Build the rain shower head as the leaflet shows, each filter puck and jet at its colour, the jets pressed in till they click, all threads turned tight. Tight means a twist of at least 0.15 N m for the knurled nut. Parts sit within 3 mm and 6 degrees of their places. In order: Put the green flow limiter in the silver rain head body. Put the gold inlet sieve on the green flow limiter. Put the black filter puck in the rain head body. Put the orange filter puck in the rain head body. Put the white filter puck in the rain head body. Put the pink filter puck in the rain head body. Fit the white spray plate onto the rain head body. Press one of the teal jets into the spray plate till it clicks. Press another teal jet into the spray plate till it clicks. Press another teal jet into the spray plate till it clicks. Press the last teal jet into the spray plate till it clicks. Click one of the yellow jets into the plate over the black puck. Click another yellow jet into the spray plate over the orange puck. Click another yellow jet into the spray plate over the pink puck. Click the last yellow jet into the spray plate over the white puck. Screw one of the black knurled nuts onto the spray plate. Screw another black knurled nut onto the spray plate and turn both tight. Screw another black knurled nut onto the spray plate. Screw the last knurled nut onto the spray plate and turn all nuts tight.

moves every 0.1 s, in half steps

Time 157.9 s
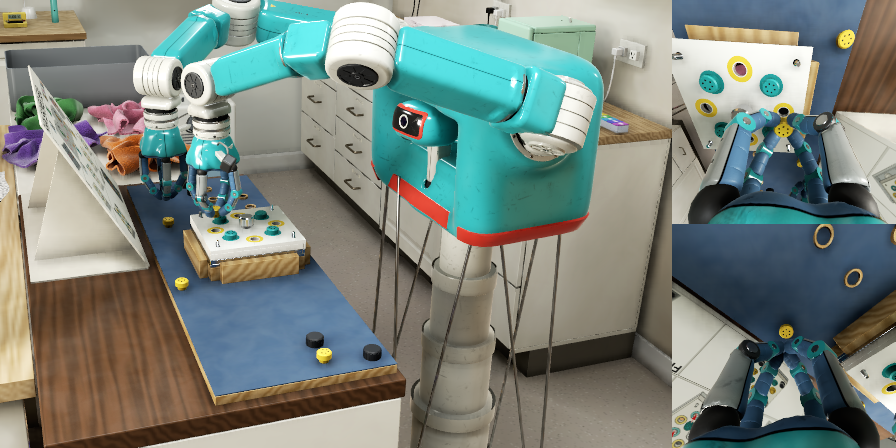C522 R427636623500600500530500405005t500490622i510500623m500509623r490500623e453569690 L453632588500600500462500407016t500514622i515500622m500485622r486500622e512555551

R502484502t500492500i508500501m500509500 Lt500490495i485500492m500515493r515500492
Rt500496500i505500500m500506500 Lt500489494i484500491m500516492r516500491
Ri501500501 Li483500491m500517491r517500491
R502496500500498500500t500494500i506500500m500507500r493500500 L502500502t500488494
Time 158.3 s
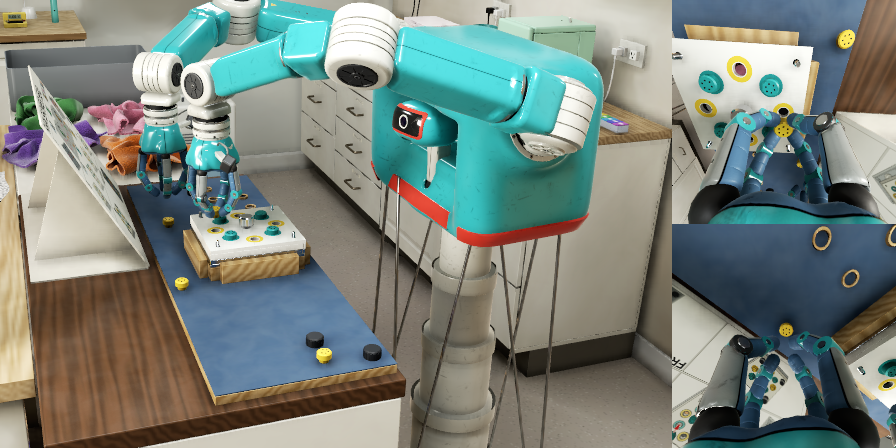C522 R427636624500600500530500405018t500484622i516500623m500516623r484500623e453569690 L453632588500600500462500407015t500514622i515500622m500485622r486500622e512555551

R502498500500486500500t500491500i509500500m500509500r491500500 L502512502
R502500502500474500500t500492501 L500526502i482500490r517500490
R504502501500466500500i505500500 L500528502
R504502499500466500500 L500520500t500491495i487500493m500513493r513500493
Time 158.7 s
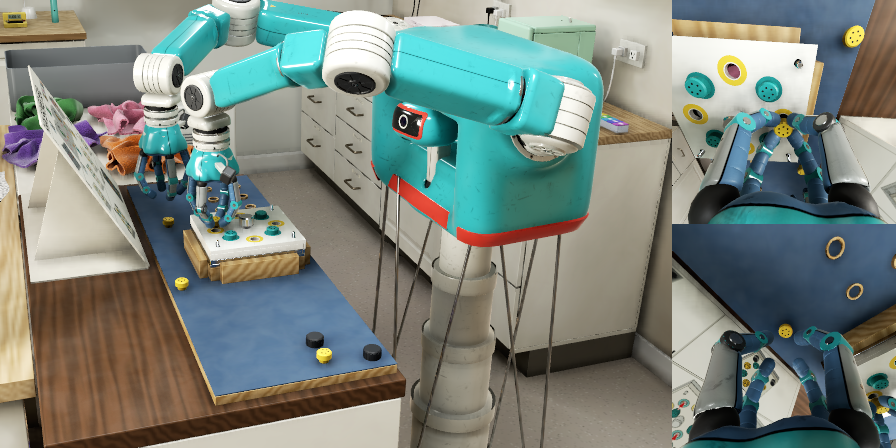C522 R427636624500600500548500413035t500476623i524500623m500524623r476500623e453569690 L453638589500600500462500407015t500514623i515500622m500485622r486500622e511558552

R504504499500466500500 L502512500t500497499i495500498m500505498r505500498
R504504501500466500500t500503500i497500500m500497500r503500500 L502506500t500501500i501500500m500499500r499500500
R504504501500466500500t500508497i489500496m500490497r511500496 Lt500502500i502500500m500498500r498500500
R504502501500466500500t500502500i498500500m500498500r503500500 L502496502t500503500i503500500m500497500r497500500
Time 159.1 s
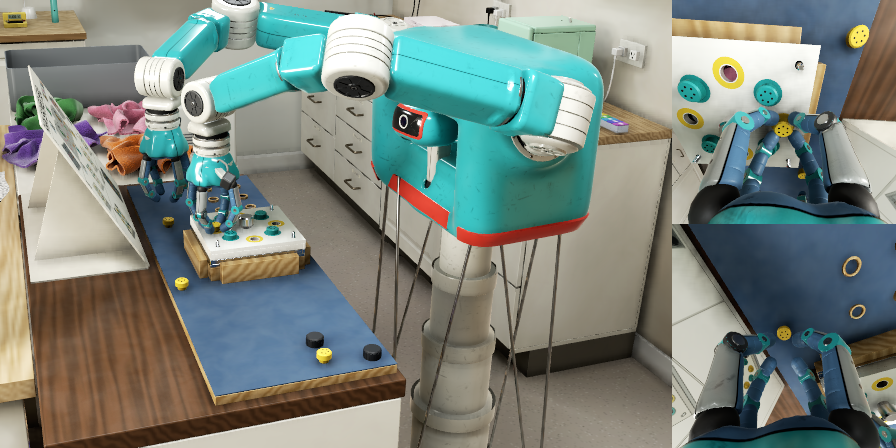C522 R427638624500600500569500427026t500480622i519500622m500519622r481500622e453571690 L453639588500600500462500407020t500516623i517500623m500483623r484500623e510559552

R506502499500466500500t500507497i490500496m500490496r511500496e499500496 L502482502t500504500i504500500m500496500r496500500
R504502499500466500500t500498502i503500502m500503502r497500502 L502472500t500496500i497500500m500503500r503500500
R504502499500466500500 L502476500t500495500
R504502501500468500500t500496501r494500502
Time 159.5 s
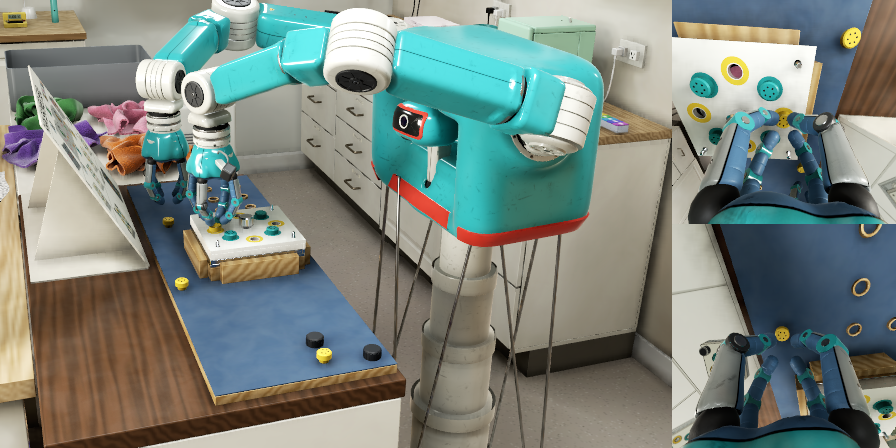C522 R428639624500600500585500447028t500479623i520500623m500520623r480500623e453572690 L453636588500600499462499407016t500514623i516500623m500484623r485500623e511557552

R502498502498480500500t500498500 L502498502t500497500i496500500m500504500r504500500
Rm500501500 L502504502i496500500m500504500r504500500
R502498500500498500500i501500500 L502512502t500495498i493500497m500507497r507500497
R502498500 L502520500t500482489i476500484m500524484r524500484
